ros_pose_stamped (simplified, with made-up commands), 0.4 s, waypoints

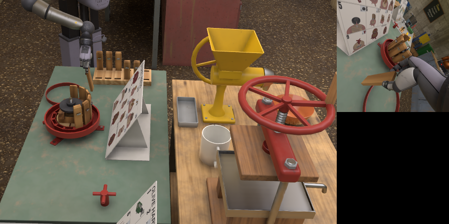R 427 -349 172, 0 0 -100, 66 -75 0, 16, tips 13 19 105, 12 59 105, 5 37 58, -8 35 51. Base. Camera 1844 -1363 1225, -52 61 -60, 73 68 6
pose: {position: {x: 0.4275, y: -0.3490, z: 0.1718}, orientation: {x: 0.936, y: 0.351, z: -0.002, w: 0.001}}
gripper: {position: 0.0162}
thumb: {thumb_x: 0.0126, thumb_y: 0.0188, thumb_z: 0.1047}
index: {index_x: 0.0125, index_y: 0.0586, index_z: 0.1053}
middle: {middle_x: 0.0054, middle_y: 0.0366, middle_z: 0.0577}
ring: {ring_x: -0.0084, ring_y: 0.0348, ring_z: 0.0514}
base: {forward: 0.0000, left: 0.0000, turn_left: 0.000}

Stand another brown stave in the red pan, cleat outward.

pose: {position: {x: 0.4633, y: -0.4870, z: 0.2352}, orientation: {x: 0.980, y: 0.195, z: -0.031, w: 0.012}}
gripper: {position: 0.0014}
thumb: {thumb_x: 0.0129, thumb_y: 0.0233, thumb_z: 0.1040}
index: {index_x: 0.0136, index_y: 0.0548, index_z: 0.1048}
middle: {middle_x: 0.0053, middle_y: 0.0366, middle_z: 0.0576}
ring: {ring_x: -0.0084, ring_y: 0.0348, ring_z: 0.0513}
base: {forward: -0.0001, left: 0.0001, turn_left: -0.001}
